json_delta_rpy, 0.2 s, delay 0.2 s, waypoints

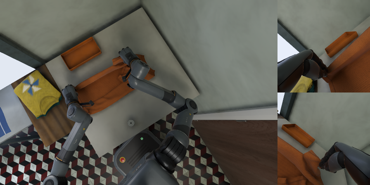R 564 -412 909, 18 -4 -98, 95 -24 18, 0, tips 12 44 123, 23 43 122, 6 57 128, -13 47 121. L 664 -82 844, 27 -7 -96, -92 27 -28, 0, tips 15 -41 124, 24 -48 124, 6 -54 125, -13 -48 121. Base. Camera 269 -220 2049, 9 -9 -99, -73 -69 0

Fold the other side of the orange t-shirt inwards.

{"right": {"position": {"x": -17.6, "y": 4.1, "z": -10.0}, "rotation": {"roll": 0.4, "pitch": -1.5, "yaw": -2.3}, "thumb": {"thumb_x": 10.7, "thumb_y": 38.9, "thumb_z": -23.0}, "index": {"index_x": -1.2, "index_y": -18.7, "index_z": -10.6}, "middle": {"middle_x": 0.0, "middle_y": -18.9, "middle_z": -10.0}, "ring": {"ring_x": 0.5, "ring_y": 0.2, "ring_z": -0.3}}, "left": {"position": {"x": -7.0, "y": 1.6, "z": 0.0}, "rotation": {"roll": -0.7, "pitch": -3.8, "yaw": -0.4}, "thumb": {"thumb_x": 7.9, "thumb_y": -42.7, "thumb_z": -25.2}, "index": {"index_x": -1.6, "index_y": 22.0, "index_z": -12.4}, "middle": {"middle_x": 0.0, "middle_y": 15.0, "middle_z": -7.8}, "ring": {"ring_x": -0.5, "ring_y": -0.4, "ring_z": 0.0}}}
